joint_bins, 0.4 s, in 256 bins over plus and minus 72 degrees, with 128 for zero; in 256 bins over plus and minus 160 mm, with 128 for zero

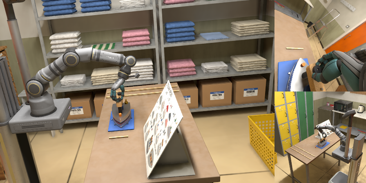R joints 2 50 11 59 -25 106 153, 504 -41 153, 0 0 -100, -83 -56 0, 22, tips 13 20 104, 21 54 106, 6 56 105. Torso joints 578. Base. Camera 641 -1437 728, -2 93 -36, 100 -1 -9

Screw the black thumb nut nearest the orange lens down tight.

128 128 128 128 128 128 128 103 128 125 128 128 136 127 128 133 128 128 128 128 128
